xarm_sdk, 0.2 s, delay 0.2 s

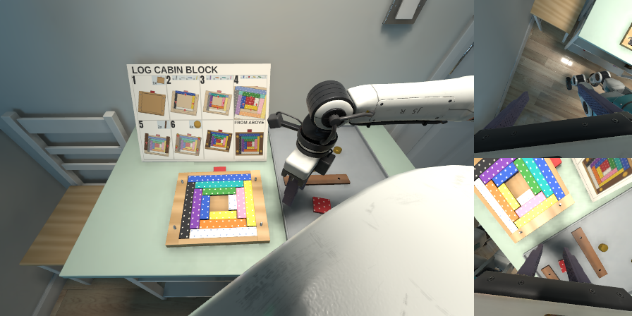R 288 -326 79, 1 0 -100, 27 -96 0, 52. L 259 402 307, 0 0 -100, 0 -100 0, 128. Base. Head -34 48. Camera 135 -45 525, 55 -38 -74, -56 -83 0
right.set_servo_cartesian([288.2, -326.2, 78.7, 179.9, -0.5, 15.9])
right.set_gripper_position(347)
left.set_servo_cartesian([259.4, 402.0, 307.0, 179.9, -0.1, 0.1])
left.set_gripper_position(850)
base.move(0.0, 0.0, 0.0)
head.move(-34.4, 48.0)

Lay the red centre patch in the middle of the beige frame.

right.set_servo_cartesian([255.9, -373.5, 74.7, 180.0, 0.1, 32.8])
right.set_gripper_position(387)
left.set_servo_cartesian([259.5, 402.1, 306.9, 180.0, -0.1, 0.1])
head.move(-34.3, 48.0)
